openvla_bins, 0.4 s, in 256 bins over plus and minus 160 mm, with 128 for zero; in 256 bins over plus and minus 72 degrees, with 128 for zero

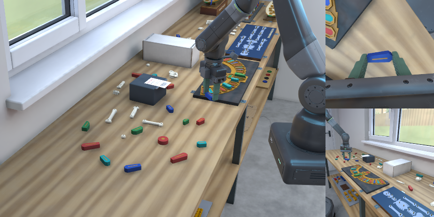R 183 -55 1744, -3 89 46, 49 42 -77, 51. Base. Camera 833, 3 -88 -47

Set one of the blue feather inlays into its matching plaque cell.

128 128 128 128 128 128 98 150 116 109
